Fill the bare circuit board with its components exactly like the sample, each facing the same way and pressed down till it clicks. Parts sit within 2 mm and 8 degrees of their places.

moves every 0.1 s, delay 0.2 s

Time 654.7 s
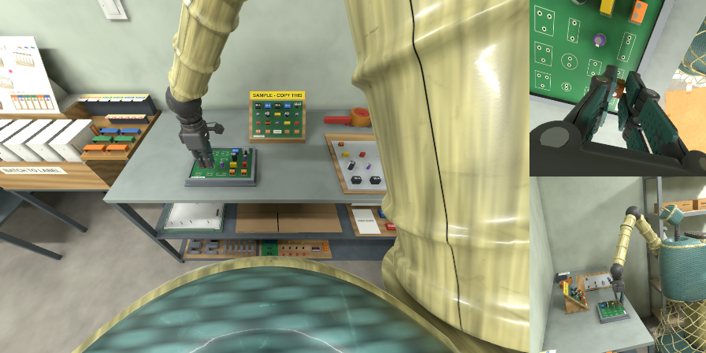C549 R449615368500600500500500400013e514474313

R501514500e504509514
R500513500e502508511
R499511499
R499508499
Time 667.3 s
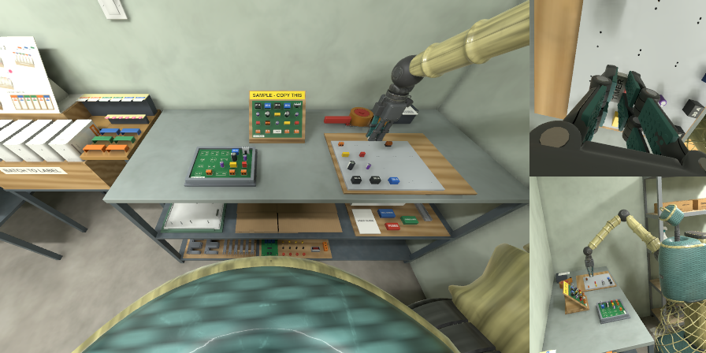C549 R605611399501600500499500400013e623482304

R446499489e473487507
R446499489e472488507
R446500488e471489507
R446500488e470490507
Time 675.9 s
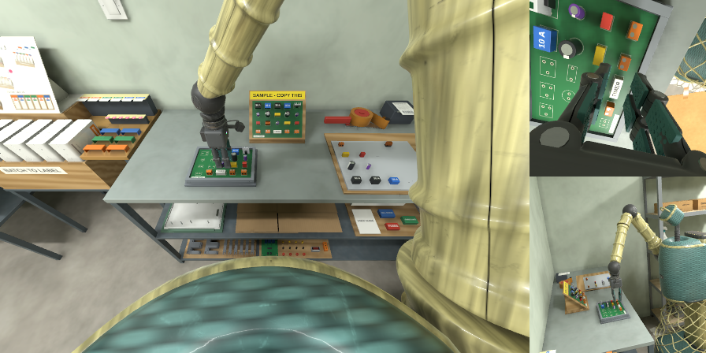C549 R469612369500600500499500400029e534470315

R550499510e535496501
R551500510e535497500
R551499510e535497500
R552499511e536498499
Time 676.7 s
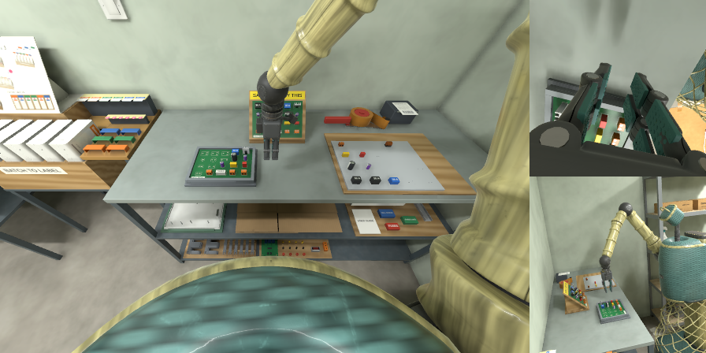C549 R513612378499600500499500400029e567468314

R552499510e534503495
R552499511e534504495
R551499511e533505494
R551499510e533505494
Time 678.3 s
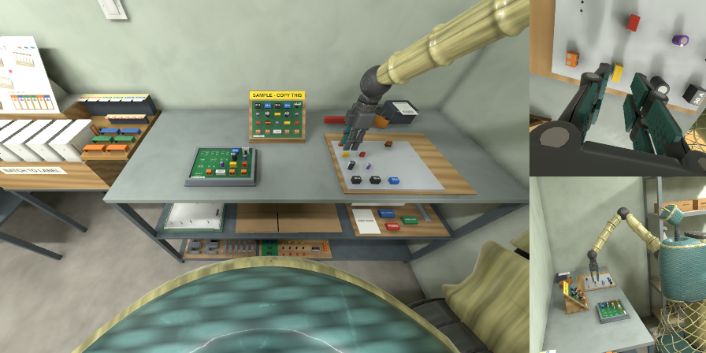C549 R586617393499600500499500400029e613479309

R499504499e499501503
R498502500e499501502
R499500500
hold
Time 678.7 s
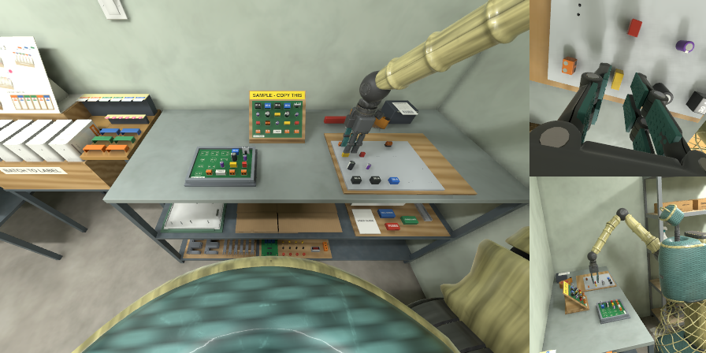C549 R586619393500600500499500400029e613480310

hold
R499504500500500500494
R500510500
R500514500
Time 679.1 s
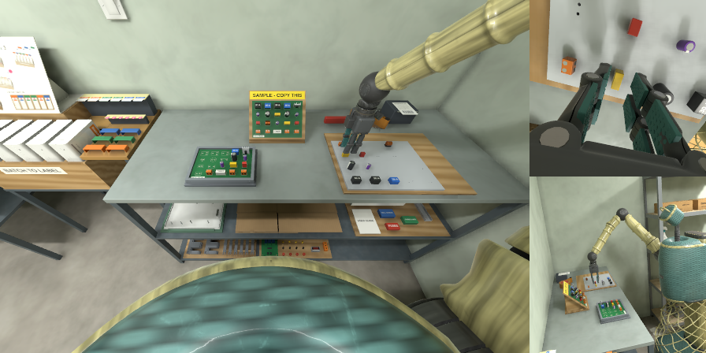C549 R586619393500600500499500400029e613480310

R500513500
R500509500
R500505499
R500502499
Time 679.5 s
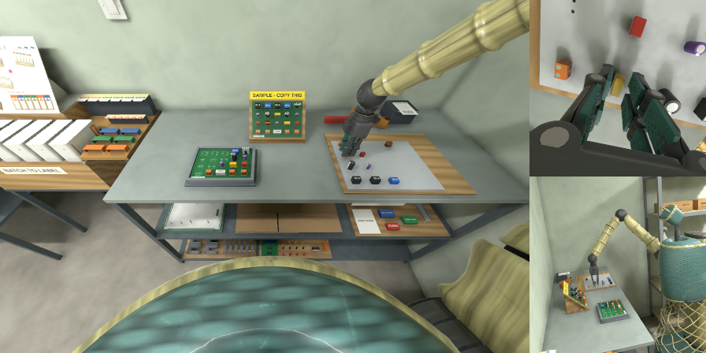C549 R586625393500600500499500400023e612482313

R499500500e502501500
Re502501500
R500499500500500500478
hold
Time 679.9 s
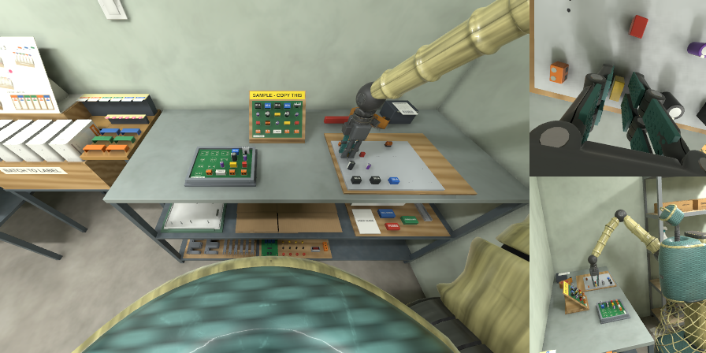C549 R586627393500600500499500400023e612483314

hold
R499499500
hold
R500499500
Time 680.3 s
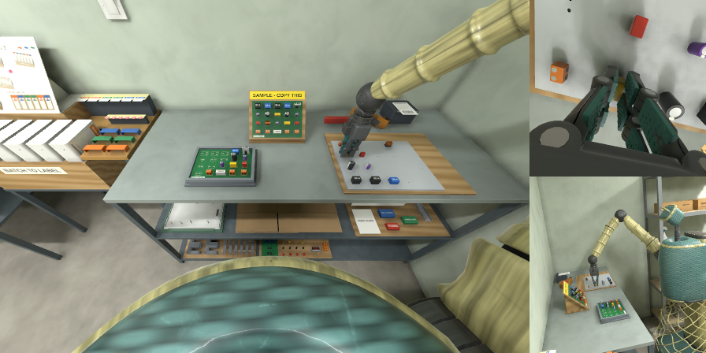C549 R586627393500600500499500400011e612483314

hold
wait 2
R500495500
R499490499
R498485500
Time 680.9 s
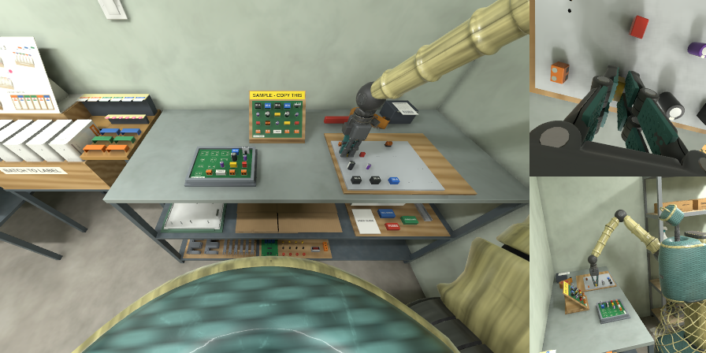C549 R586627393500600500499500400011e612483314

R496481500e500493490
R490478500e497491490
R483477499e492489491
R474479498e487488495
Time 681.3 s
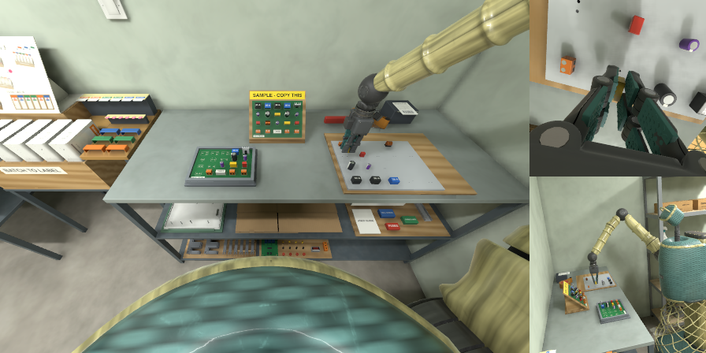C549 R584618393500600500499500400011e611479310

R466483497e482489499
R457489497e475490504
R450496497e470493509
R447499498500500500500e467494511
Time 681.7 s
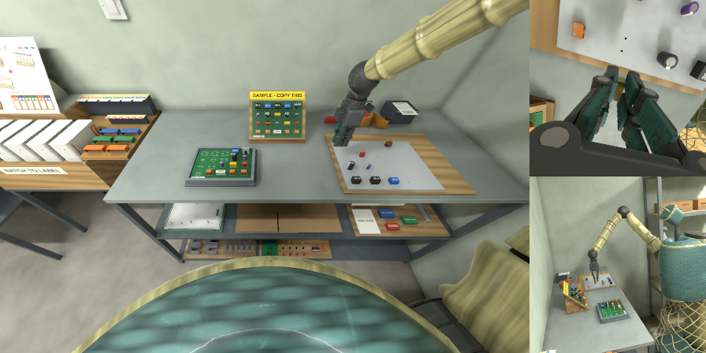C549 R570611392500600500499500400011e603474309

R446499498e467495511
R445499497e467496511
R445500496e466497511
R445500497e465498510
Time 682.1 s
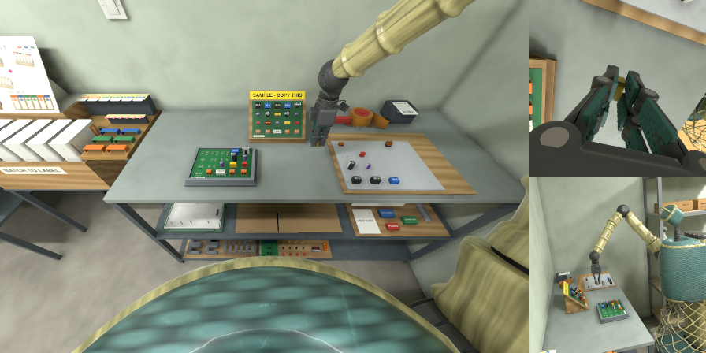C549 R549611391501600500499500400011e591472313

R445500497e465499509
R445500497e465501509
R446500497e465501508
R446500497e464502507
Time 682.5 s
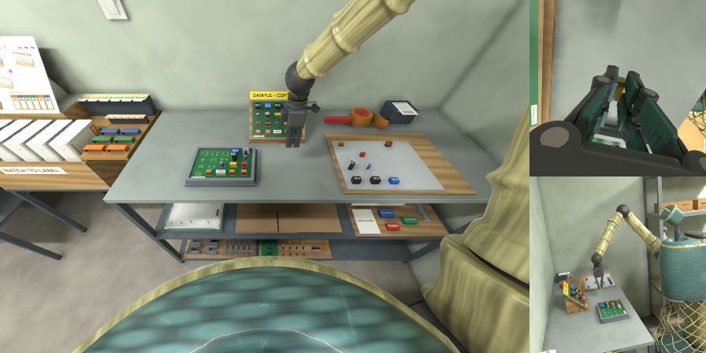C549 R522611390501600500499500400011e570471318

R445499497e464503506
R445500497e464504506
R446500497e465505505
R447500497e465506504
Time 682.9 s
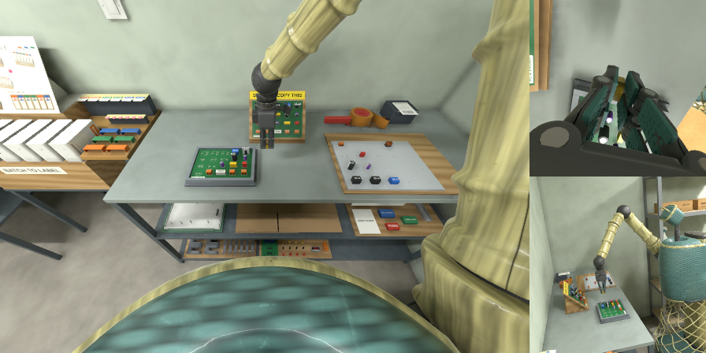C549 R501611389501600500499500400011e558472321

R449499497e466506503
R452500497e469507503
R457501497e472507503
R465502498e477507502
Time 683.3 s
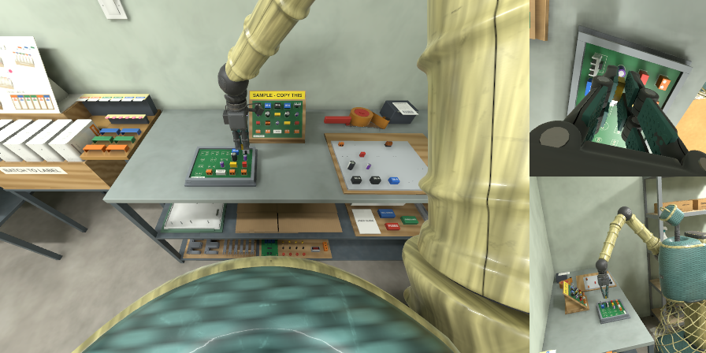C549 R475611387501600500499500400011e538475323

R472503498e481507502
R480505498e486506502
R486504500
R492505500
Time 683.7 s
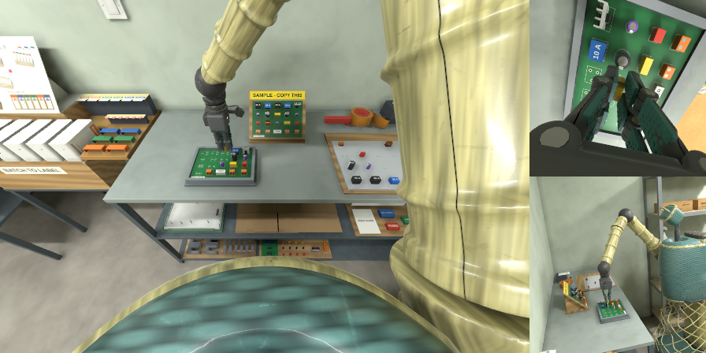C549 R462612387501600500499500400011e529478324

R497505500
R499503500
R500502500
hold
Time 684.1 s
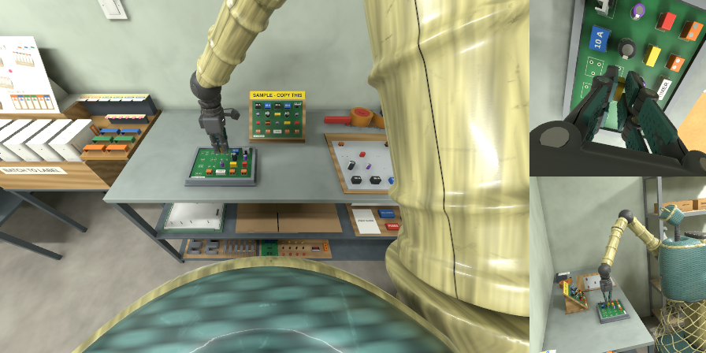C549 R460614387500600500499500400011e526480325

R501500500
hold
hold
hold
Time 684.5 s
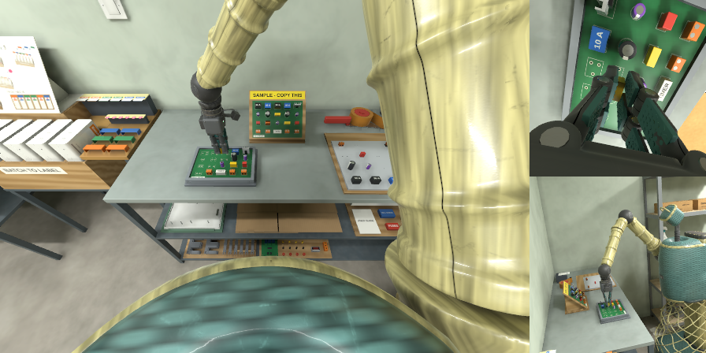C549 R460615387500600500499500400011e526480325

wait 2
R500505500
R500511500
R499513500
R500512500
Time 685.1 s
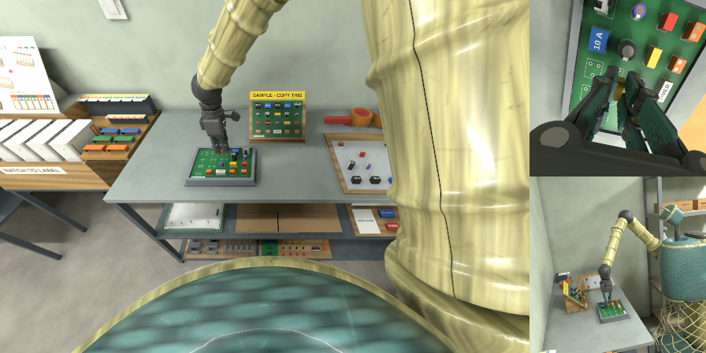C549 R460616387500600500499500400011e526480325

R500510499
R500508499e500504504
R499506500
R499505500
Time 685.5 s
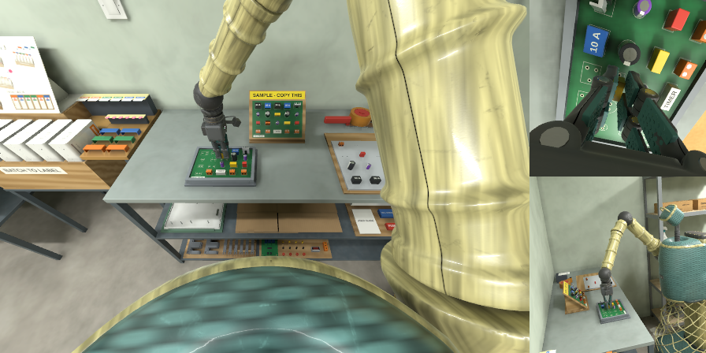C549 R460622387500600500499500400011e524483328

R499503499
hold
hold
R500503500
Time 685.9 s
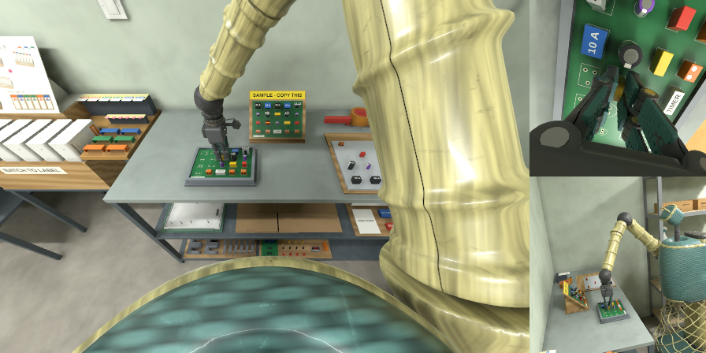C549 R460624387500600500499500400011e523484328

R500507500
R500510500
R500512500
hold
R500510500
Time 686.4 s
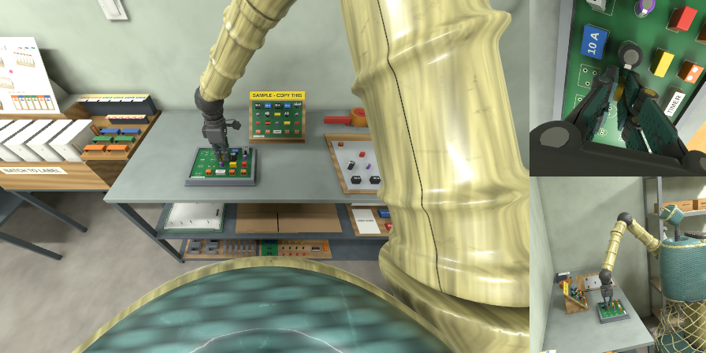C549 R460624387500600500499500400011e523485329

R500506500
R500501500
R500498499
R500495500
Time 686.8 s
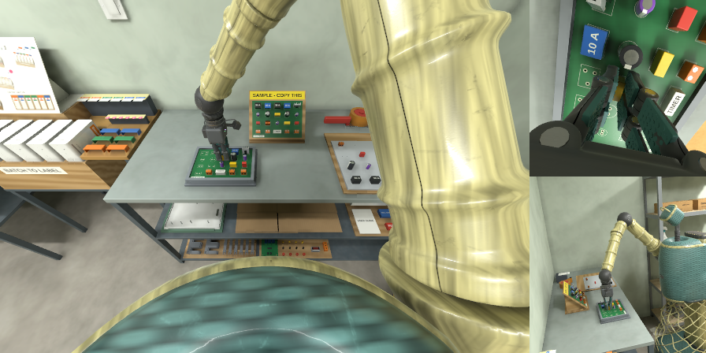C549 R460624387500600500499500400011e523484329

R500495500
hold
hold
R500501500
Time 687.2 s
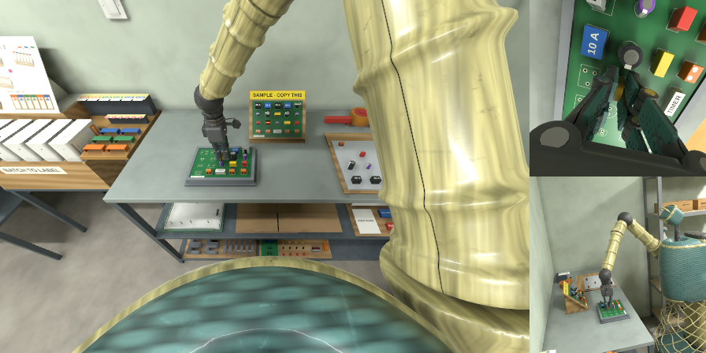C549 R460623387500600500499500400011e523483328

R500502500500500500510
R500501500500500500506
hold
hold
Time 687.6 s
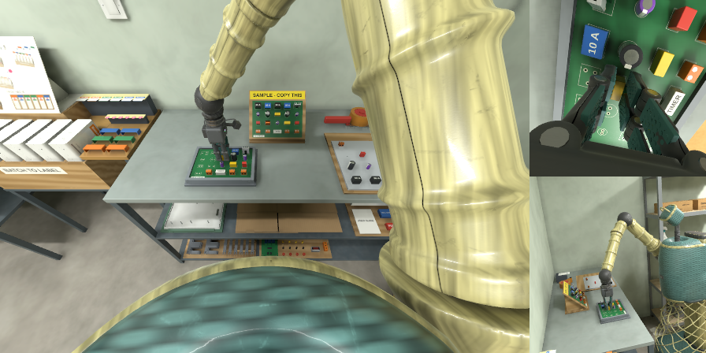C549 R460624387500600500499500400021e523484328

hold
R500497500
R499493499e504497499
R499488499e506495498
R501485500
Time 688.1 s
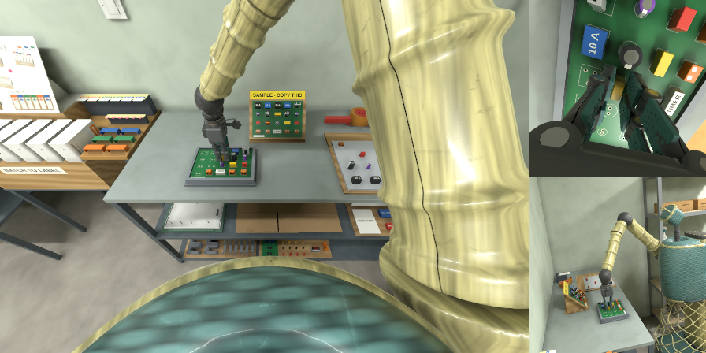C549 R460623387500600500499500400018e524483328

R504483500
R509482498500500500521
R517483496
R525487495e522488493
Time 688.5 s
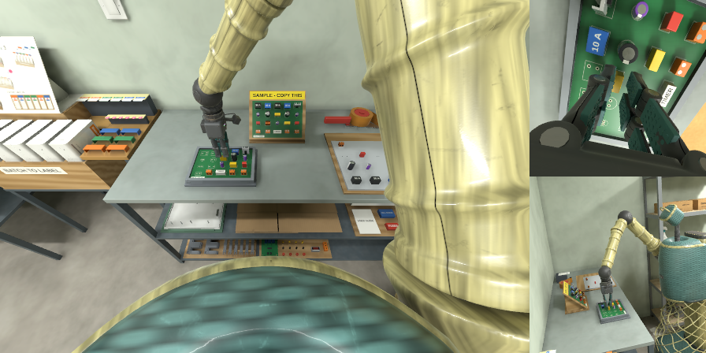C549 R461617387500600500499500400018e527479325

R534491494e527488493
R543496493e530488492
R549498490e533487491
R552498490e536488490
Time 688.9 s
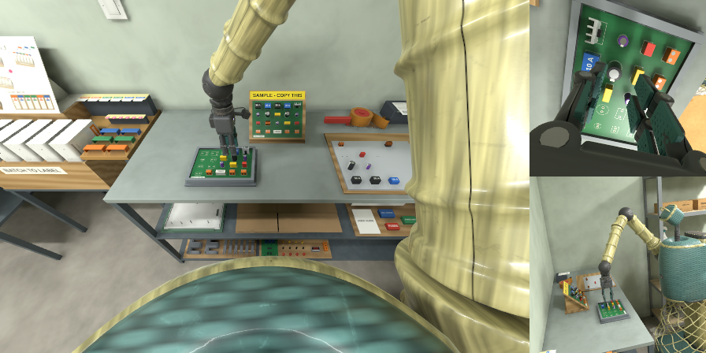C549 R474612384500600500499500400039e539474321

R553499490e536489489
R554499489e536490489
R555499489e536490488
R554499489e536492487
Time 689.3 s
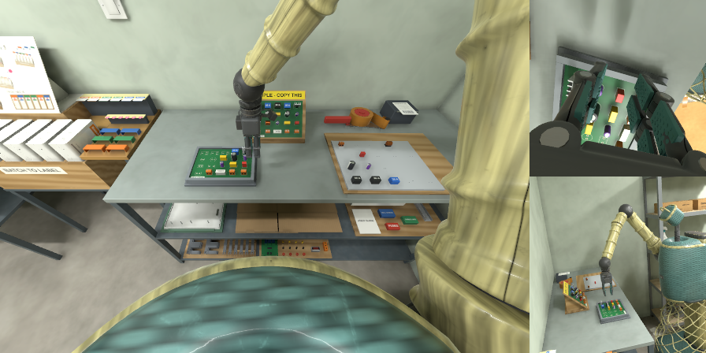C549 R497612379499600500499500400039e555468316

R554499490e536493486
R554499490e536494485
R554498489e535495483
R554498489e535496482
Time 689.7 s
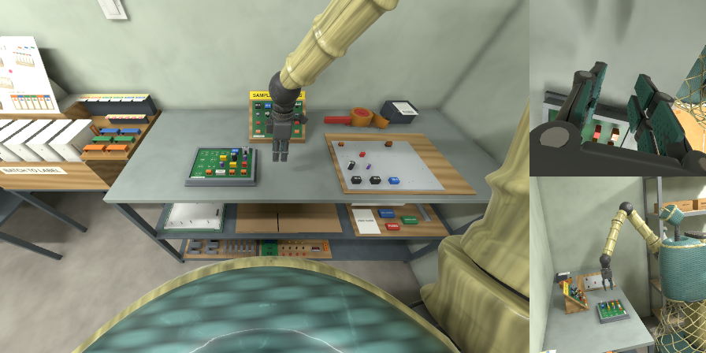C549 R518612375499600500499500400039e568466312

R553498490e535497482
R554499490e535498482
R554499490e535499480
R554499489e534501479
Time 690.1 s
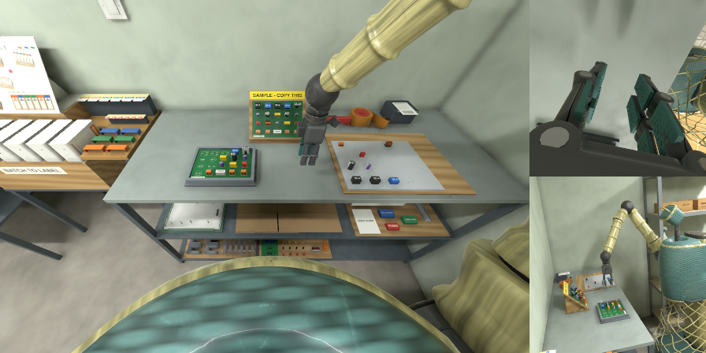C549 R545612370499600500499500400039e589464302

R554499490e533502478
R553498490e532502477
R553498490e531503476
R553498490500501498500e530504476
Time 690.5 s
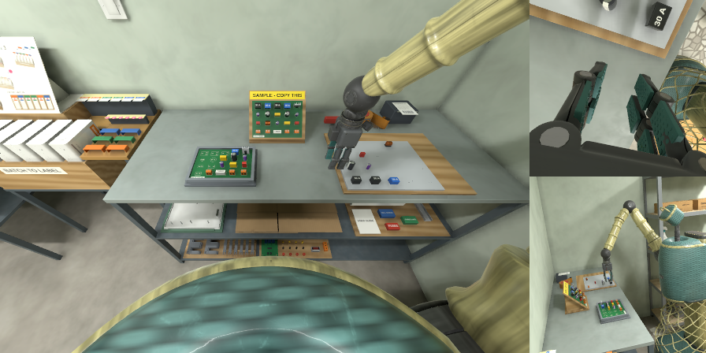C549 R568612365499600500500500400039e606465291

R549499491e527505478
R543500492e522505481
R536502493
R529504495
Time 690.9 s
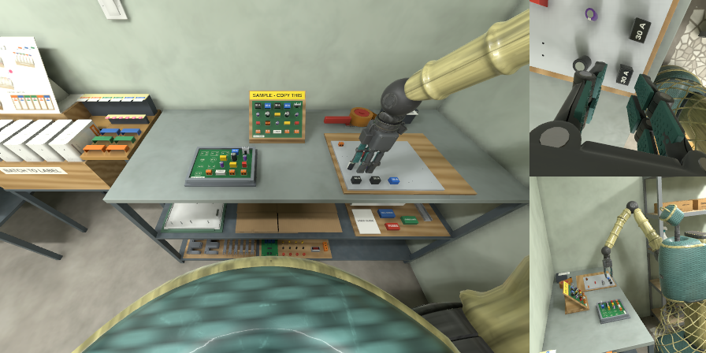C549 R590612360499600500499500400039e619468281

R521506497
R514507498
R508508499
R504507500e503504505
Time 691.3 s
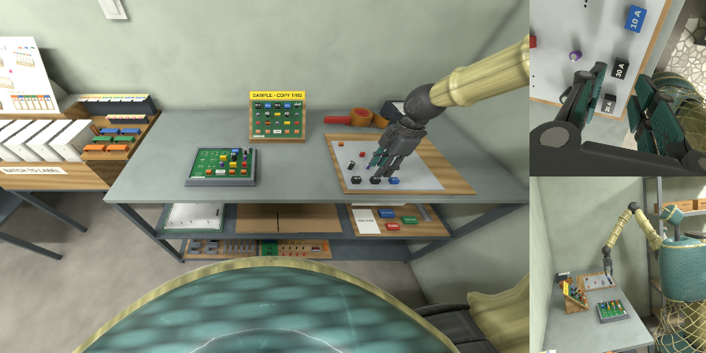C549 R601614358500600500499500400039e623469279

R501505500e503503504
R500504500e500501504
Re498500503
hold
